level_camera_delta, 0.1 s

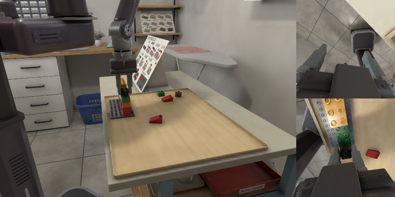R -96 255 733, -1 100 0, 97 1 22, 30. L -410 51 1131, 0 100 -1, 68 0 -73, 94. Base. Camera 362, -1 37 93, 100 2 0

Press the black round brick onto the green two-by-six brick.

R500501498500500500489 L500500500 B500500500
